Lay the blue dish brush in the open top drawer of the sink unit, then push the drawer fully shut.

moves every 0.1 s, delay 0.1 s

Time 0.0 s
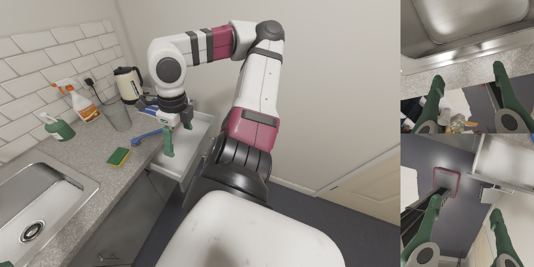C548 R483580315500600500541500591100e536523341 L358633233500600500541500591100e414593211

hold
R499500501500501501500
R493499506500504503500
R483499514501508507500
R473498523501514511500
R464497532500520514500
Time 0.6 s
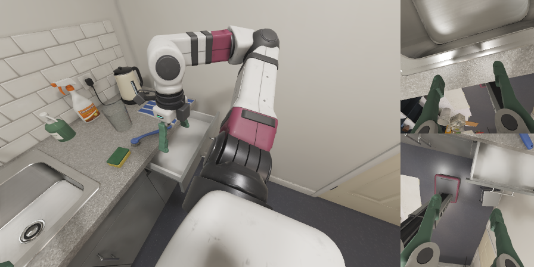C548 R477580320493600501549503587100e536527343 L358633234500600500541500591100e413593211

R457497541499526517500e494526510
R454498549497532519500
R453501555495537519500
R455506559492541517500
R458515560489543515500
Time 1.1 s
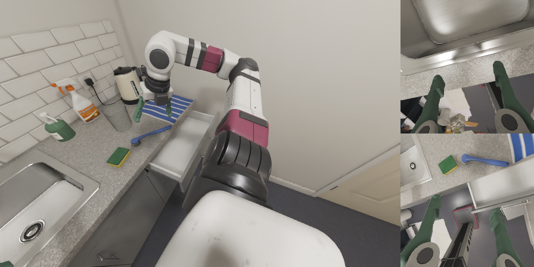C548 R454580346464593508584529545100e531544349 L358633234500600500541500591100e413593211

R464525557487544512500
R469535549485543508500
R474543539484541505500
R479548528485538501500
R483550517486533498500
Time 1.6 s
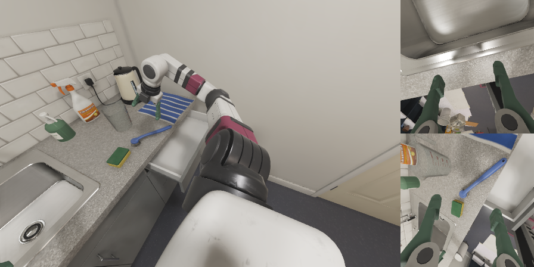C548 R437598372459590513583543463100e514569350 L358633233500600500541500591100e414593211

R486547507488527496500
R489541501490521495500
R492531497493516496500
R496520496496510497500
R499509498
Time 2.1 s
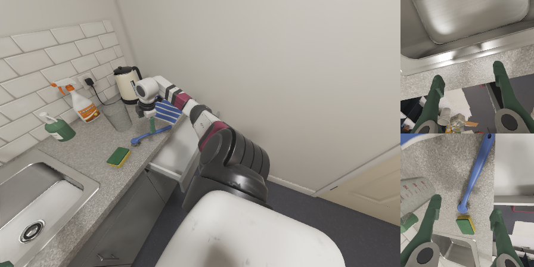C548 R431621374472596509561525424100e499582345 L359633233500600500541500591100e414593211

R500502499500501500500
hold
hold
hold
R498508502500500500460
R495518503500501500460
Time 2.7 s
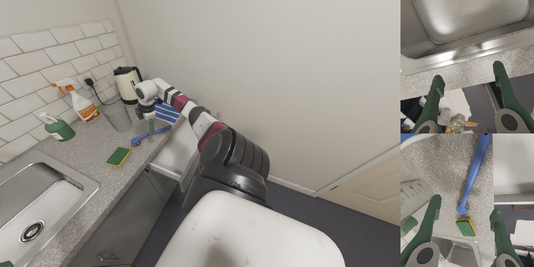C548 R431621374472596509560525424100e499583345 L358633233500600500541500591100e413593211

R493524503500501500460
R493525503
R494522503
R495519503500500500460
R496515502500500500460
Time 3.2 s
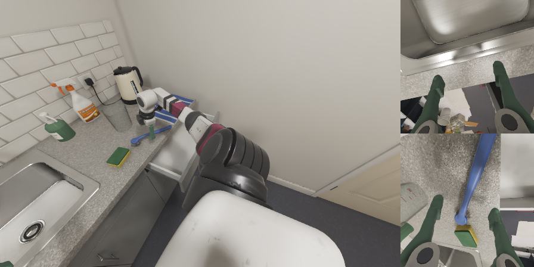C548 R428633376472596509559524423090e495587342 L359633233500600500541500591100e414593211

R497512502501500500461
R498511502
R498510501
hold
R500502500
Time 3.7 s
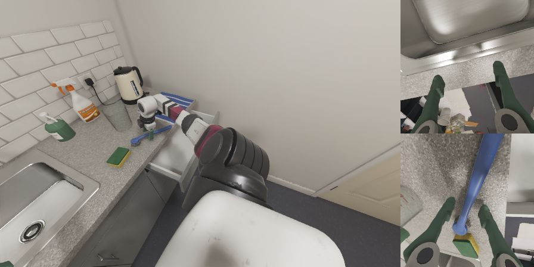C548 R426640377473596510559525423045e492588340 L358633233500600500541500591100e414593211

hold
R500500500500500500460
R500499500500500500460
R500499499500500500460
hold
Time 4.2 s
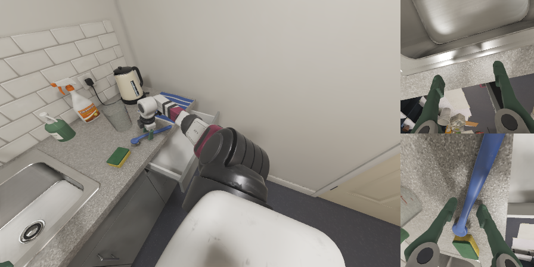C548 R426641377473596510559525423041e491588340 L358633233500600500541500591100e414593211

R500500500500500500463
hold
hold
hold
hold
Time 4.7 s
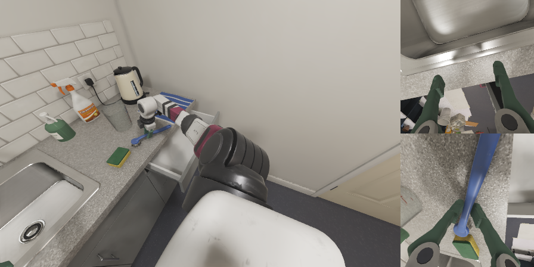C548 R426641377473596510559525423017e491588340 L358633233500600500541500591100e414593211

hold
R501498499
R502490498
R506481496
R515476494
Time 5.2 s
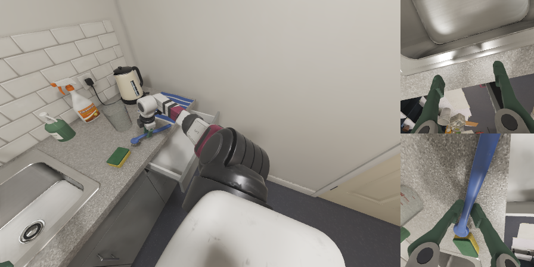C548 R426638376473596510559525423016e492588340 L359633233500600500541500591100e414593211

R523475493
R523481493
R518489495
R509495498
hold
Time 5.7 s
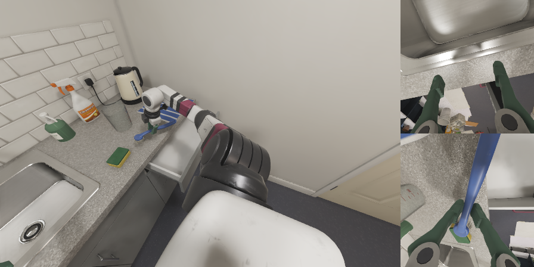C548 R436628373472596510559525423016e504587344 L358633233500600500541500591100e413593211

hold
R500500499
hold
R503499500
R511499499500497500500
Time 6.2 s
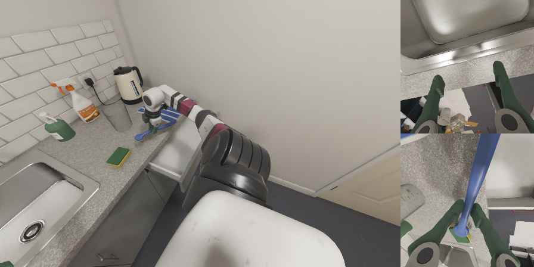C548 R437628373473596510559525423016e505586344 L359633233500600500541500591100e414593211

R521499498500493500500
R534500498500488500500
R544501496499485500500
R547508496499484500500
R544517496500485500500
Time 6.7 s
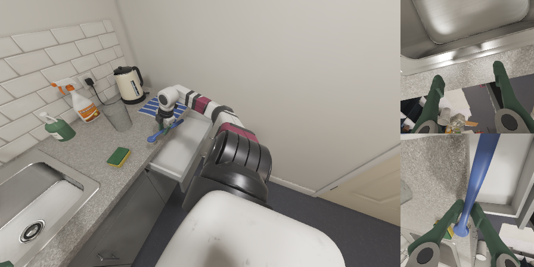C548 R453629372471596504573525436016e520583345 L359633233500600500541500591100e414593211

R535530497500488500500
R524540498499492500500
R513546499500496499500
R505549500
R501550500500500500500
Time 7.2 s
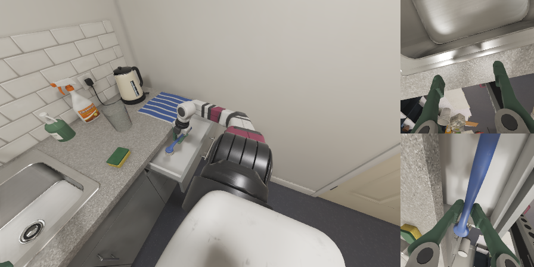C548 R467649370471596499583524449016e534587341 L358633233500600500541500591100e413593211

R500548499
R501543499
R501536500
R500525500
R500517500
